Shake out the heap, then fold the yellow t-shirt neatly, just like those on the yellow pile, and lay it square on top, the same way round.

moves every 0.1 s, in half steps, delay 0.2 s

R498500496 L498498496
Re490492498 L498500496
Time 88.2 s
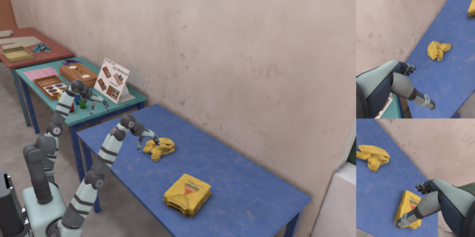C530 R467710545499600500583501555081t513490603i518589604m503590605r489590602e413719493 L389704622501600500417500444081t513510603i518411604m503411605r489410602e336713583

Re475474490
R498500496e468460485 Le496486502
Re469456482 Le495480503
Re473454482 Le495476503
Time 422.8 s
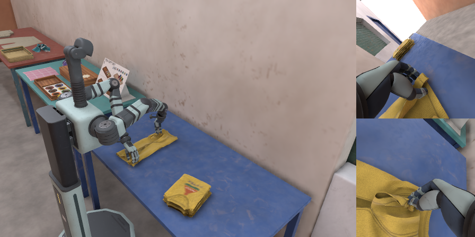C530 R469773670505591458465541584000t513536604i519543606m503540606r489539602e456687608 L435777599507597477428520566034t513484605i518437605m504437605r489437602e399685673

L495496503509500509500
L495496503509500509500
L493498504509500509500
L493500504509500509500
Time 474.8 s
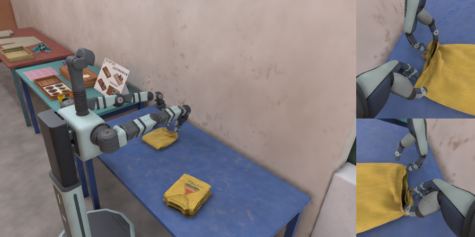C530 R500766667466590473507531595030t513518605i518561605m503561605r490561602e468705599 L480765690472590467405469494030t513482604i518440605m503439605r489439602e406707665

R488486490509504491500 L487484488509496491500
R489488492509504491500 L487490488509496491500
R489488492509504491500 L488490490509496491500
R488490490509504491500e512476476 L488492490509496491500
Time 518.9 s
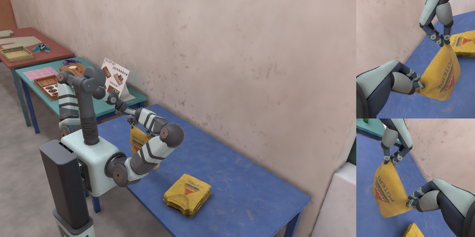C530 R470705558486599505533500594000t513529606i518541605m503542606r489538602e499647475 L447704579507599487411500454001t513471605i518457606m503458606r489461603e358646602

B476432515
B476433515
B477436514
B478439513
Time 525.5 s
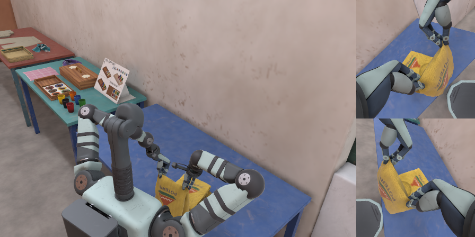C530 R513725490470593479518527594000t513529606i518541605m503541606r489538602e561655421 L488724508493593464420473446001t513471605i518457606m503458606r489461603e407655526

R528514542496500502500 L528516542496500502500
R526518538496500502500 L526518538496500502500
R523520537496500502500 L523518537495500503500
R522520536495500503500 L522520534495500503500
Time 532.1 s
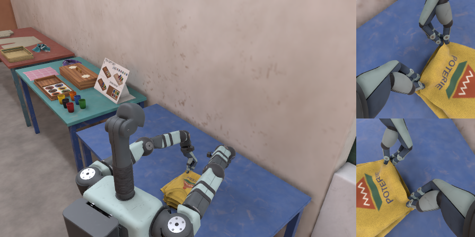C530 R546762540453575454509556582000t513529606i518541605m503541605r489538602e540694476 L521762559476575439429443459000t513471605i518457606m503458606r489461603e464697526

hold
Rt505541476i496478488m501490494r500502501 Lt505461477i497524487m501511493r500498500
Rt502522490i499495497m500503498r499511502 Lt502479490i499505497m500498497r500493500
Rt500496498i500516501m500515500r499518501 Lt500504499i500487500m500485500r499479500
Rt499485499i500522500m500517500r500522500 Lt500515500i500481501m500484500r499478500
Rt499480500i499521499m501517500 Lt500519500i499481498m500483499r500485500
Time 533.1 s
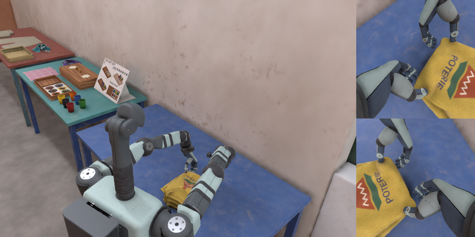C530 R546763541453575454509556582037t512514604i518565605m503563605r489564602e540695476 L521762559476575439429443459038t513486604i517435604m503436605r489437602e465698526

Rt500501500 Li500501500
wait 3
R498500496 L496498497
R499498498 L497498499
R499498498502500499500 L499498498502500499500
R502494499 L499496498
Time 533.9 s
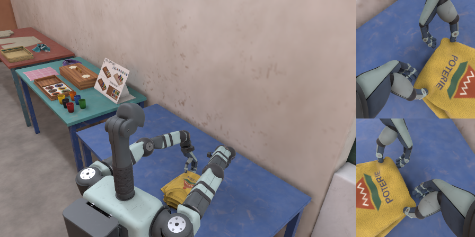C530 R546763541453575454509556582036t513515604i518564605m503564605r489564602e540695476 L521762559476575439429443459037t513485604i518436605m503436605r490436602e465698526

R504492498 L498492501
R502492499502500499500 L496490502502500499500
R502488499 L496490502
R504482498503500496500 L496482502503500496500
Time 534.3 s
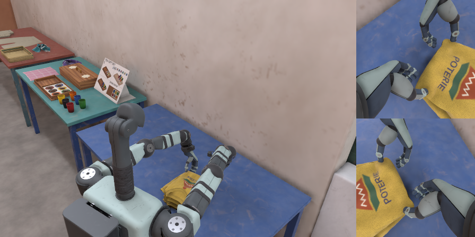C530 R547762542453576455510556583036t513515604i518564605m503564605r489564602e539696476 L521761560476576439429444458037t513485604i518436605m503436605r490436602e465699525

R505478497506500495500 L494478501506500495500e496484500
R504472496507502496500e506482495 L492472502506500495500e493478504
R503468492507502496500e507478492 L491468500507500496500e489472505
R504464487510500493500 L486462503510500493500e474456511
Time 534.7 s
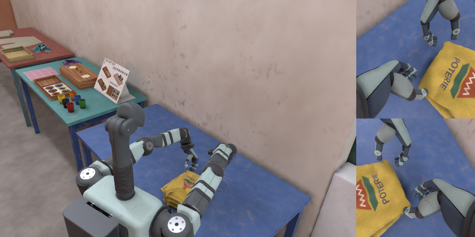C530 R549758542455578457511553584036t513515604i518564605m503564605r489564602e540693476 L521758562478578442427447457037t513485604i518436605m503436605r490436602e465697525

R506456481513500491500 L479456502513500491500
R507450474515500490500 L470452499515500490500
R507452470517500489500 L464452496517500489500
R508458462519500488500 L459458494519500488500
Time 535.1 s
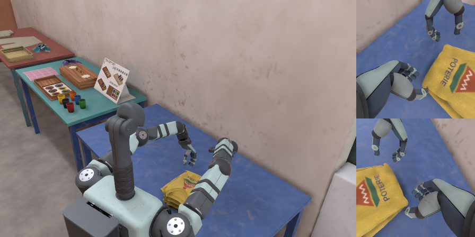C530 R550750540459584464514545588036t513515604i518564605m503564605r489564602e545683470 L519750563482584448424455453037t513485604i518436605m503436605r490436602e458686529

R506468459519500488500 L454466489519500488500
R503474453519500488500 L452474484519500488500
R499480449517500489500 L450480480516500487500
R495484451515500490500 L453484481514500488500
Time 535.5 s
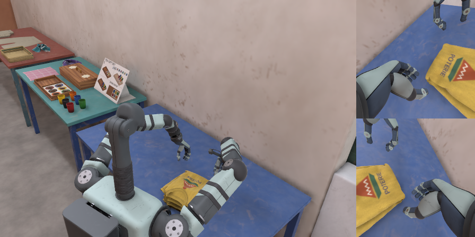C530 R552742533467591476517531594036t513515604i518564605m503564605r489564602e556672455 L510742562490591461421469447037t513485604i518436605m503436605r490436602e438674535

R495490460512500492500 L461490484512500492500
R497494472507500496500 L472494489507502496500
R500498482504500498500 L483496493504502498500
L492500497502500499500
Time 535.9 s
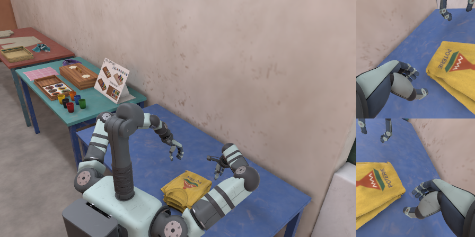C530 R552739524474596486519519596036t513515604i518564605m503564605r489564602e563668441 L501739559497595470419480444037t513485604i518436605m503436605r490436602e420670537

L496500497
hold
hold
hold
hold
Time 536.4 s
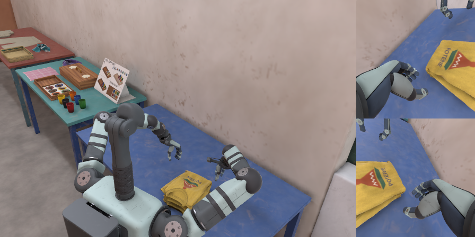C530 R552739523474596487519518596036t513515604i518564605m503564605r489564602e564668438 L500739559498596472419482444037t513485604i518436605m503436605r490436602e417670537

L500498500
hold
R500500500 L501500497
hold
hold
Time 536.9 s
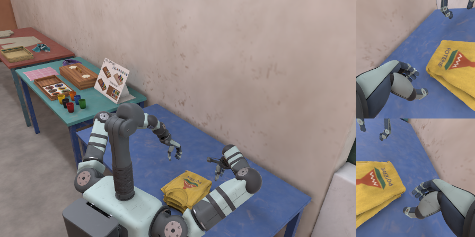C530 R552739523474596487519519596036t513515604i518564605m503564605r489564602e564668438 L500739559498596472419482445037t513485604i518436605m503436605r490436602e418670537

hold
R496500493502502499500t500496500i500504500m500504500r500503500 L493500495502498499500t500504500i500496500m500496500r500496500e496510504
R493502486504504498500t500493500i500507500m500507500r500507500 L488502490502496499500t500507500i500493500m500493500r500493500
R488508477504510498500t500490500i500510500m500510500r500510500 L479508481504490498500t500510500i500490500m500490500r500490500
R486514467504514496500t500491500i500508500m500508500r500509500 L473512473507486496500t500508500i500492500m500492500r500492500
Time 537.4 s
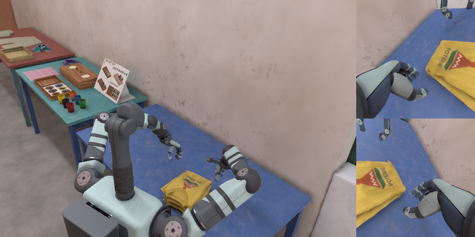C530 R552740523474596487520518596038t513514604i518564605m503565605r489565602e565668438 L500739559498596472419482444039t513486604i518435605m503435605r490435602e417670537

R480520456508518494500i500505500r500505500 L465520466508482494500
R477526451510522493500 L461526462510478493500
R476532452510526493500e515514477 L461530462510474493500
R477536455510526493500 L464534464511474495500t500501500
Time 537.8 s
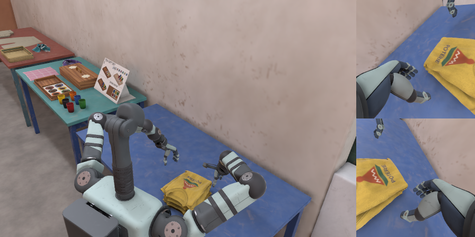C530 R550743516477597494529513595058t512504605i518575605m503575605r489576602e567668431 L494742554503597476425486436058t513496605i518425605m503425605r490425602e409671537

R480540461508524494500 L470540468509476495500
R480544465504520496500 L475542472507480496500
R479546468504518498500 L478544475505482497500
R481546471504518498500 L482546478504484498500
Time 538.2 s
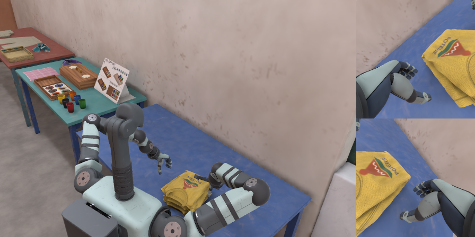C530 R545750507482598505547504588060t512503605i518575605m503575605r489576602e569670428 L487750547511598485438495422060t513497604i518425605m503424605r490424602e404673537

R487546478504516498500 L486546480504484498500
R490544485503514496500 L491544487504486498500
R494542492 L497540490502492499500e522526512
R496538497502504499500 L499538494e514530511
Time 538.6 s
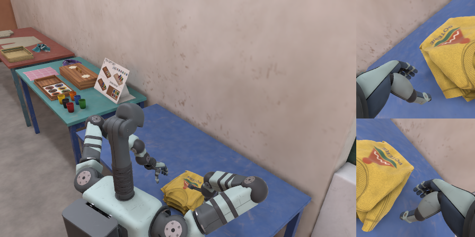C530 R541760502484598510558501581060t513503605i518575605m503575605r489576602e569673433 L483760543515598490448499414060t513497604i518425605m503424605r490424602e408676539

R499534498500502500500 L501534497e509526509
R497530499 L501530497e513524507
R496522500 L501522497
R497518499 L501516497
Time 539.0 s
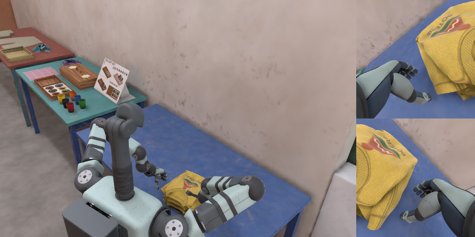C530 R541769501486598511562500579060t513503605i518575605m503575605r489576602e569678439 L483769542515598491452500412060t513497604i518425605m503424605r490424602e411682541

R498512501 L501510497
L499506498
R499500498
R499500498
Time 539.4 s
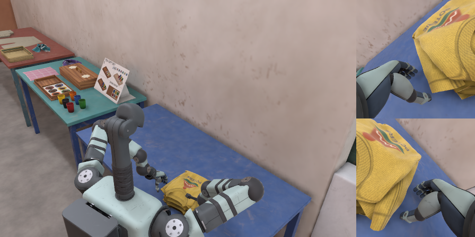C530 R540773501486598511562500579060t512503605i518575605m503575605r489576602e569681441 L484773541516598491452500413060t513497604i518425605m503424605r490424602e413684542

L499500498
hold
hold
R497498499 L501498497
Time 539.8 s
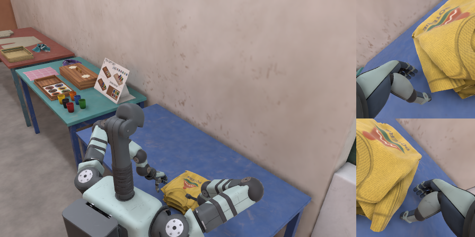C530 R540774501486598511562500579060t512503605i518575605m503575605r489576602e569681441 L484773541516598491452500413060t513497604i518425605m503424605r490424602e413685542

R495498498
R492498497 L504498496
R490498498 L505498493
R488498499 L507498492
R487498500 L509498491
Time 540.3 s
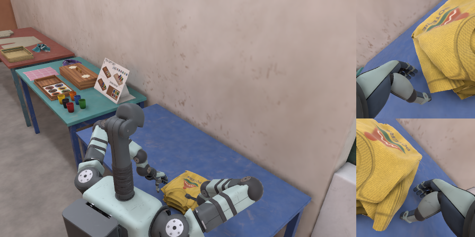C530 R540774501486598511562500579060t512503605i518575605m503575605r489576602e569681442 L484773541516598491451500413060t513497604i518425605m503424605r490424602e414685542

R487498502 L510496493
R487498502 L510494493
R488496504 L511492490
R488492504 L511490490
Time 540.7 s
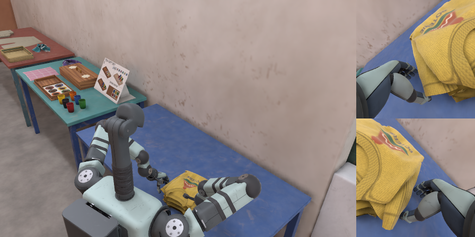C530 R537774502486598511562500579060t512503605i518575605m503575605r489576602e567680444 L486773540515598491452500413060t513497604i518425605m503424605r490424602e417684542

R490490503 L511488490
R490490503 L511488490
R492492502 L507492492
L504494494
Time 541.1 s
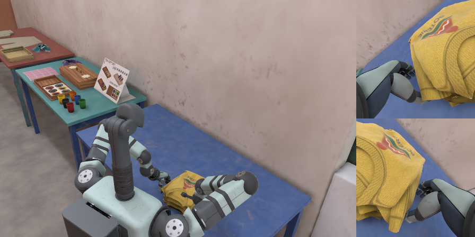C530 R535772503486598511562500579060t512503605i518575605m503575605r489576602e565679447 L489771538516598491452500413060t513497604i518425605m503424605r490424602e420682541

R497498499
hold
hold
hold
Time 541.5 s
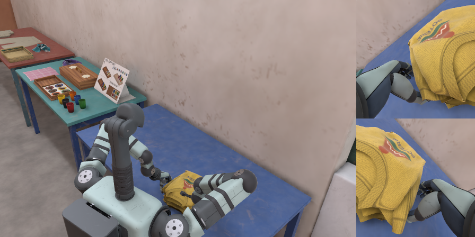C530 R534772503486598511562500579060t512503605i518575605m503575605r489576602e564678448 L490770537515598491451500413060t513497604i518425605m503424605r490424602e422681541

R497498499499500498500 L501498497501500502500
R496498500 L503498496
R493498504498500496500 L506498495504500503500
R491500505497500495500 L508500494505500506500
R491500505495500494500 L508500494504500507500
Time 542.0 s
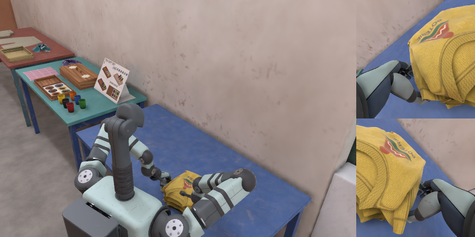C530 R534771503487599511562500579060t512503605i518575605m503575605r489576602e563678449 L490770537515599491452500413060t513497604i518425605m503424605r490424602e423681540

R491500505495500494500 L507498492503500505500
R492498502 L505498493503500505500
R494498501498500496500 L504500494
Rt503500500
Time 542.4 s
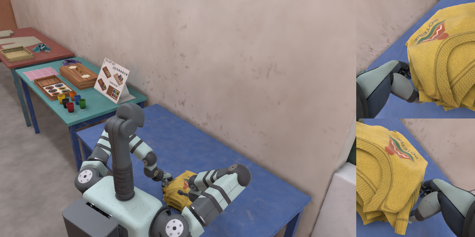C530 R533772505491599507562500579060t511503604i518575605m503575605r489576602e559676454 L492770536510599494451500413060t512497604i518425605m503424605r490424602e430679539

Rt504501500 Lt503500500
Rt505501500
Lt504501500
Rt506501501
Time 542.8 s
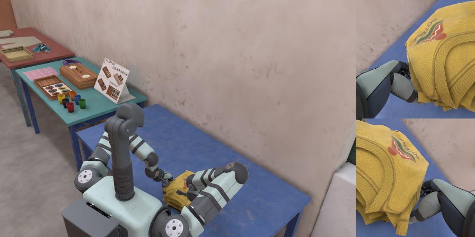C530 R532772505492600506561500579060t510503604i518575605m503575605r489576602e558676455 L492770536509599495451500413059t510496604i517424605m503424605r490424602e431679538

Lt505501501
Rt507501501 Li501500501
Lt506501500
Rt507501500 Lt506503500
Rt507501500 L503500496t503497500i500504500m500502500r500503500
Lt502490501i500508500m500504500r500506500
Rt508501500 Lt502484500i500510500m500505500
Lt503487500r500504500
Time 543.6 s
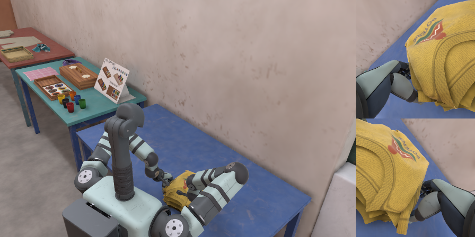C530 R532772505492600506561500579060t511503604i518575605m503575605r489576602e558676455 L492770536509599495451500413058t511496605i517425606m503425605r490426602e431679538

Lt503494499m500503499r500504500
Lt504496499i500506499m500506499r500507500
Lt503498500m500506500r500509500
Lt503500500
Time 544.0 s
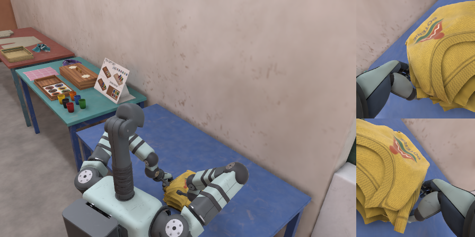C530 R532772505492600506561500579060t513503604i518575605m503575605r489576602e558676455 L492770536509599495451500413041t509485604i517433606m503430605r490432602e431679538

R499498498 L499498498m500503500r500505500
R503498496 L494498501m500502500r500503500
R507498492502502504500t504500501e520510481 L488500504
R514498488 L481500507499500498500m500501500r500502500
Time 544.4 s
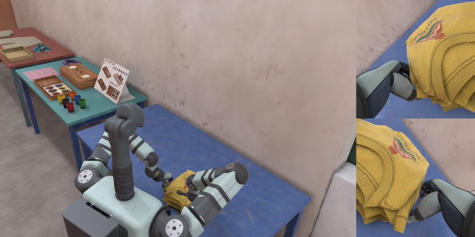C530 R533772504492600506561500579060t515503604i518575605m503575605r489576602e558676455 L492770536509599495451500413036t510485604i517436605m503436605r490441602e431679539

R519500484504500503500t499500500 L480498510498500496500t501501500
R519500484t496500500 L479498511498500496500
R518500487502500504500t495500499 L479500511498500496500t500501500i500498500m500498500r500492500e462516508
R518498487 L480500510t500505500i500495500m500495500r500489500
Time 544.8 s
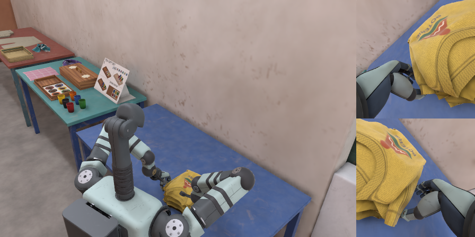C530 R536772502490599508562500579060t517503605i518575605m503575605r489576602e562677450 L489770538511599494451500413035t512485604i517437605m503437605r490443602e426679540

R514498488501500502500 L484498508499500498500t500508500i500491500m500491500r500487500
R509498491503500501500 L489498505t500510500i500490500m500490500r500488500
R504498496 L495498503499500498500t500508500i500492500m500492500
hold
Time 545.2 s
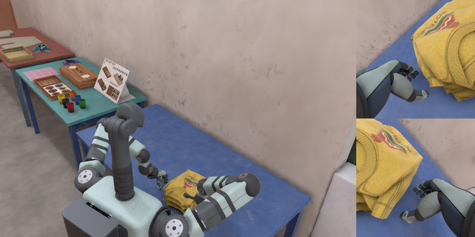C530 R539772500488599509562500579060t513503604i518575605m503575605r489576602e567678443 L485770540512599493451500413048t512491604i517430605m503430605r490430602e418681541

hold
hold
R499498498500498500500 L498500496
R500498496500494500500 L496498497502504499500
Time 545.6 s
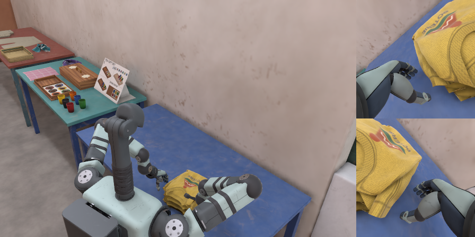C530 R540772500488599510562500579060t513503604i518575605m503575605r489576602e568679442 L485770541513599493451500413060t512497604i517425605m503425605r490424602e416682541

R503498492500490500500 L493496499502510499500
R504496489499486498500 L491496500503516501500
R503494487501480497500 L488496499503520501500
R504494487501474497500 L487494500503524501500
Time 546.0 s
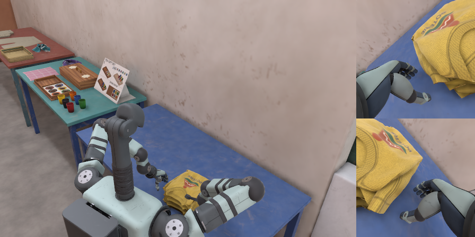C530 R540771499488599509557500582060t513503604i518575605m503575605r489576602e569679439 L484770541513599493447501415060t512497604i517425605m503424605r490424602e414682541

R507496483500470496500 L485494501503530501500
R506494481500466496500 L482494500503534501500
R508494480502464495500 L480492501503536501500
R508492480503462496500 L479492502503538501500
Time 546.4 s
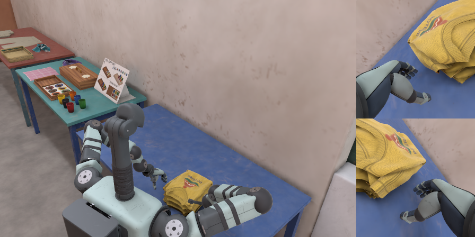C530 R542771496489599506540499592060t513503604i518575605m503575605r489576602e573681429 L481769541510599493431502427060t512497604i517425605m503424605r490424602e403684541

R508492480501462497500 L479494502504538500500
R508494480500462496500e508520449 L480494501504538500500
R508494480500462496500 L481492503504538503500e463516489
R507494479500462496500 L479492504504538503500e472510489
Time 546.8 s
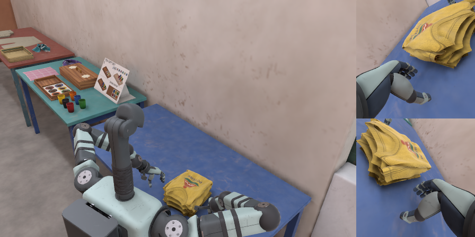C530 R543769492490599504513497599060t513503604i518575605m503575605r489576602e577685415 L477768542508599493414503449060t512497604i517425605m503424605r490424602e391687538

R509494478500464496500 L479494502505536502500e477504489
R508492480502464495500 L480494501504536500500
R508492480502462495500 L480494501503536501500
R508494480500462496500 L480492501504538503500
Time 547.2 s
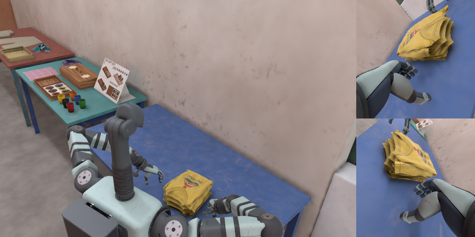C530 R545768488493600502485497599060t513503604i518575605m503575605r489576602e577688405 L472766542504600495403503475060t512497604i517425605m503424605r490424602e384689535

R507494479500464496500 L480494501504538503500
R508494480500464496500 L479494502503536501500
R508494480500464496500 L479492502503536501500
R508494480500464496500 L480492501504536500500
